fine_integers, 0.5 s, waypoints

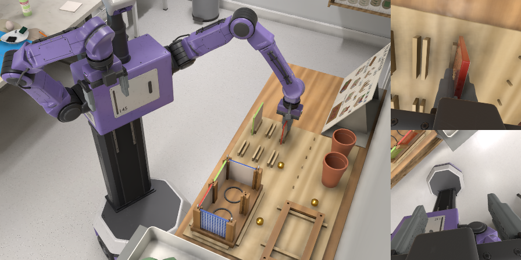R 374 -200 600, 0 0 -100, 0 -100 0, 94. L 415 538 79, 0 0 -100, 88 47 0, 11. Base. Camera 1305 -550 1454, -57 40 -72, 58 81 -1
37445,-19957,60044,-31409,-29,-11,9400,41534,53817,7903,16220,26904,-26,1116,0,0,0

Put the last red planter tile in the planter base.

37401,-20017,60047,-31404,-31,-18,9400,43118,50821,19599,19733,24398,6,16,1,-4,-1
